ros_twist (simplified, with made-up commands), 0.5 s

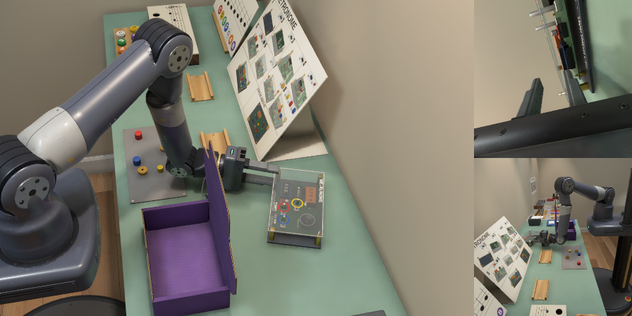R 588 144 60, 94 -31 -10, -10 3 -99, 33. Base. Camera 290 -728 1054, 16 68 -71, 98 -21 3

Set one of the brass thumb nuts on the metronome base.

twist: {linear: {x: -0.033, y: 0.021, z: 0.000}, angular: {x: 0.01, y: 0.13, z: 0.09}}
gripper: {position: 0.034}
cmd_vel: {linear: {x: 0.000, y: 0.000}, angular: {z: 0.000}}
